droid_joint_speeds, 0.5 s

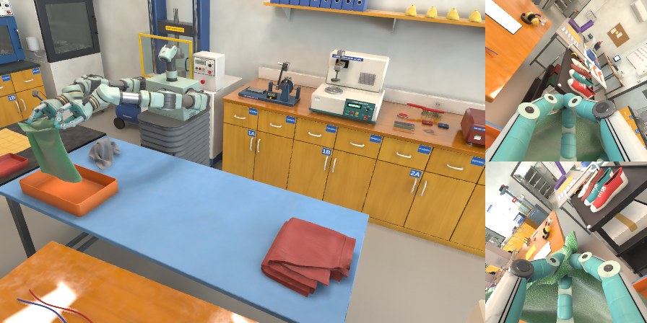R joints 106 11 -98 51 -147 48 36, 856 -83 352, 97 7 -24, -21 -26 -94, 5, tips 0 -8 146, 7 7 146, -12 5 143. L joints 108 8 -94 44 -142 48 27, 858 87 388, 97 -7 -24, 22 -26 94, 0, tips 0 3 146, 3 -7 147, -13 -3 141. Torso joints 248. Base. Camera 1616 1231 940, -79 -36 -50, -45 89 5

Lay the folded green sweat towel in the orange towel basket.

[0.00, 0.00, 0.00, 0.00, 0.00, 0.00, 0.00, 0.75, 0.000, 0.000, 0.000, 0.000, 0.000, 0.000, 0.000, 0.000, 0.000, 0.00, 0.01, 0.00, 0.01, 0.00, 0.00, 0.00, 0.70, 0.000, 0.000, 0.000, 0.000, 0.000, 0.000, 0.000, 0.000, 0.000, 0.000, 0.000, -0.002, -0.001]
